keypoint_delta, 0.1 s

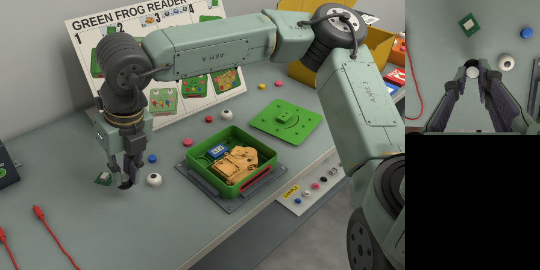R -154 481 467, -16 99 7, 77 8 63, 18. Camera 555, -1 64 77, 100 1 0

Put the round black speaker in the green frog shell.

R553489530512502513497498502
